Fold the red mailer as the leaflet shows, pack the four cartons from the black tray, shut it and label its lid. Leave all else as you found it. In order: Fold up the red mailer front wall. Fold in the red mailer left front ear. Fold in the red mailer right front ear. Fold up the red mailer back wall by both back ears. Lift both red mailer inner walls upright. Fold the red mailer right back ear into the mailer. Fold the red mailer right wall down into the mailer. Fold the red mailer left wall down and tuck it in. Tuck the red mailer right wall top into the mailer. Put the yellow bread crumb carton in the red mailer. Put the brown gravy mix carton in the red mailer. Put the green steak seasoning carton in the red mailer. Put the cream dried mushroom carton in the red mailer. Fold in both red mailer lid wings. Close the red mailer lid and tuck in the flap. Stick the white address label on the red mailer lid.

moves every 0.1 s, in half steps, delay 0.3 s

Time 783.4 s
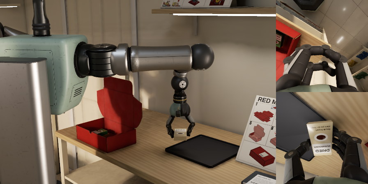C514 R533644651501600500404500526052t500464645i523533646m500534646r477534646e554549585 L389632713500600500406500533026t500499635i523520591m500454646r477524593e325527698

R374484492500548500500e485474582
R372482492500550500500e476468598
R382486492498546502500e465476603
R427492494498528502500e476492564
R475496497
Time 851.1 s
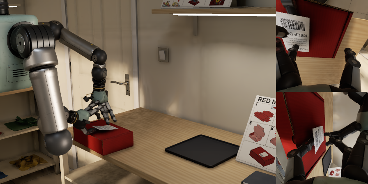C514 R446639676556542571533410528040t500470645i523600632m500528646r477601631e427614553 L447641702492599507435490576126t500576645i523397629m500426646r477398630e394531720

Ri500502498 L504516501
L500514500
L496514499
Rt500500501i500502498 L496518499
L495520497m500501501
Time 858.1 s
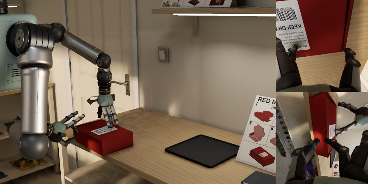C514 R423648657557543570534410528011t500485645i523602629m500514647r477600631e410612540 L453645707495600508451491587125t500576645i523397629m500433649r477398630e397533717

L496488499m500491497
L498498498
hold
L498500500493500497500
R500500500e500502502 L496498499473500487500m500499499e452502546
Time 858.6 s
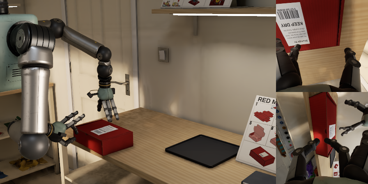C514 R422647657557543570534410528011t500485645i523602629m500514647r477600631e410612539 L454638707495599509451489586126t500575645i523397629m500428647r477398630e396529717

R503502504e501506504 L492496500459500475500
R501504506e501506506 L490494502457504470500
R501504506e503504506 L492492500465510468500
R502502502e503502506 L495488493483516465500
R506502499e505502505 L496484489501522461500
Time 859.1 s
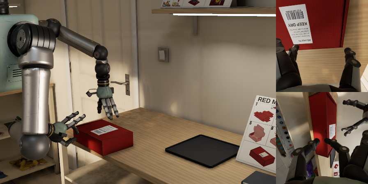C514 R423648658557543570534410528011t500485645i523602629m500514647r477600631e410613540 L453638707507599489451513586126t500576645i523397629m500426647r477398630e381531729

R506504499e505502505 L497480484515528460500
R504504501e503500506 L499478484523532459500
R505504503e503500507 L497480484524532457500
R505502503 L495480485524530457500
R505502503 L495480487524530457500e443512513
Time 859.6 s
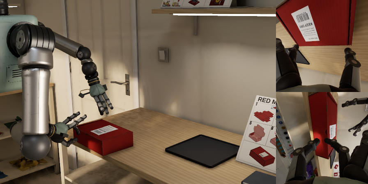C514 R424649659557543570534410528011t500485645i523602629m500514647r477600631e411613541 L453634705536591480479529593126t500576645i523397629m500426646r477398630e362532739

R504502501 L497480486524532457500e445516511
R504504501 L499480484524532457500e447522508
R506504501 L499480484524532457500e448526506
R504502501 L499480486526532456500
R504504501 L499482486526532456500
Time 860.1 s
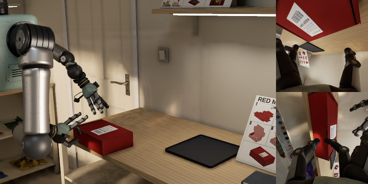C514 R426650660557543570534410528011t500485645i523602629m500514647r477600631e412613541 L453628702567572485518503598126t500576645i523397629m500426646r477398630e347535742

R505504503 L500480488524530457500e455546497
R504502501 L500480488524532457500
R504502501 L500480488526532456500
R504502501 L500480488526532456500
R506504501 L502480487524530457500
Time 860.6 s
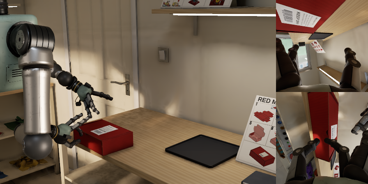C514 R427651661557543570534410528011t500485645i523602629m500514647r477600631e412613542 L453623699584549478539472588126t500576645i523397629m500426646r477398630e335545742

R506504501 L501480485524532457500e500534492
R504504501 L501480485524532457500e504536491
R504502501 L502480489524532457500e515526493
R504502501 L502480489524530457500e529518494
R506504501 L502480487526530456500e533518494
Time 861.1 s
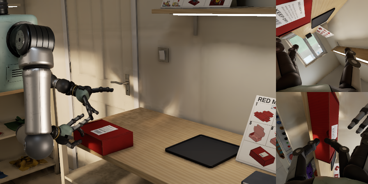C514 R429653662557543570534410528011t500485645i523602629m500514647r477600631e413614543 L453616695589518458543432560126t500576645i523397629m500426646r477398630e334552740

R506504501 L504480487525530459500e535516493
R504502501 L504480489525532459500
R504502501 L502480489524532457500
R504502501 L502478487524530457500
R504502501 L504478487525530459500
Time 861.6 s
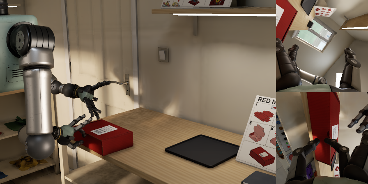C514 R430654663557543570534410528011t500485645i523602629m500514647r477600631e414614544 L454611693576498435523407529126t500576645i523397629m500426646r477398630e343557739

R507502505 L504482489522528465500
R516502511 L502490491512516479500
R524500518
R527500521
R529500521
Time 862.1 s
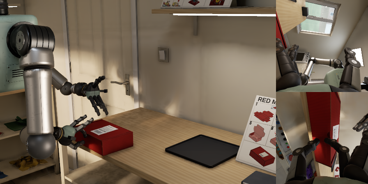C514 R433655665557543570534410528011t500485645i523602629m500514646r477600631e415614545 L454606690555491417496400507126t500576645i523397629m500426646r477398630e353559736

R529500523 L500498498
R521498516m500503501
R501490494 L500498498
R480476469m500504502e500494480
R474454448m500502501
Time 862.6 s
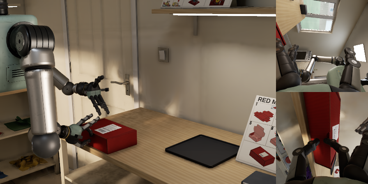C514 R439655671557543570534410528009t500485645i523602629m500512646r477600631e418615549 L454606690555491417495400508126t500576645i523397629m500426646r477398630e353560736

R478436437m500499500
R481428434m500499499
R485436442
R492464467
hold
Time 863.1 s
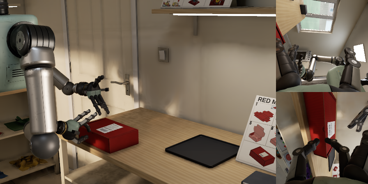C514 R435644660557543570534410528012t500485645i523602629m500515647r477600631e417612538 L454606690555491417495400508126t500576645i523397629m500426646r477398630e353559736

R500500500
hold
hold
hold
R497498496
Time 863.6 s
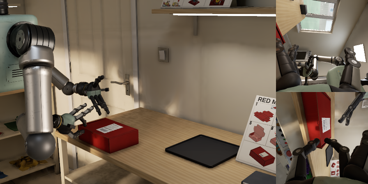C514 R433638655557543570534410528011t500485645i523602629m500514646r477600631e417610535 L454606690555491417495400508126t500576645i523397629m500426646r477398630e353560736

R497498496 L499498494
R497498496
hold
L498498498
Rt500499500m500501500
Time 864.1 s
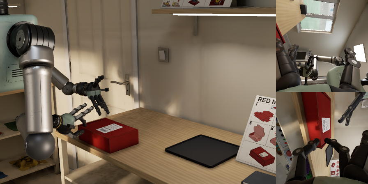C514 R433637654557543570534410528011t500485645i523602629m500514646r477600631e416610535 L454606690555491417495400508126t500576645i523397629m500426646r477398630e353559736

R506492489t500495500m500504500 L492486502
R515484475t500492500m500508500 L483472507
R520480466t500489500m500510500 L478464512502500500500
R521480461t500488500m500512500e531484472 L478460512
R521480463t500488500m500512500 L478460512
R524480465t500488500m500512500 L478462512
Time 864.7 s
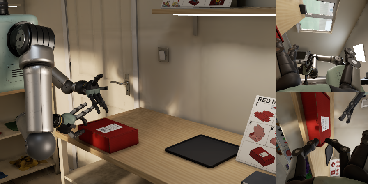C514 R435635651557543570534410528021t500480645i523602629m500519646r477600631e419608530 L452602691556491417495400508126t500576645i523397629m500426646r477398630e349555738

R524480465t500488500m500512500 L478462514
R522480465t500489500m500510500 L478462514
R513484475 L483472507
R504494489 L492488500
R501498496
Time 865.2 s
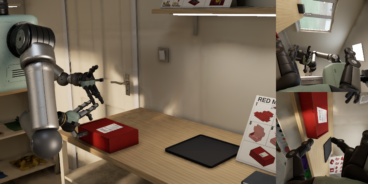C514 R442629641557543570534410528058t500462645i523602629m500538646r477600631e427602522 L445591696556491417495400507126t500576645i523397629m500426646r477398630e342547741

hold
hold
R498500498
hold
R498500498
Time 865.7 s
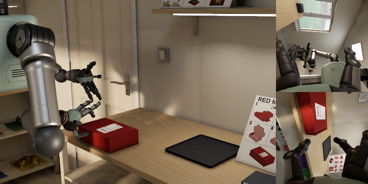C514 R443628640557543570534410528065t500458645i523602629m500541646r477600631e428602520 L444590696555491417495400507126t500576645i523397629m500426646r477398630e341546741

hold
hold
hold
hold
hold
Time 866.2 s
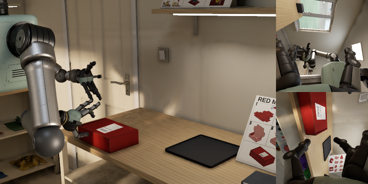C514 R443629640557543570534410528065t500458645i523602629m500541646r477600631e427602521 L444590696555491417495400507126t500576645i523397629m500426646r477398630e341546741

hold
hold
hold
hold
hold
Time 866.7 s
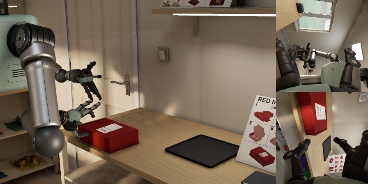C514 R443629640557543570534410528065t500458645i523602629m500541646r477600631e427602521 L444590696555491417495400507126t500576645i523397629m500426646r477398630e341546741

done
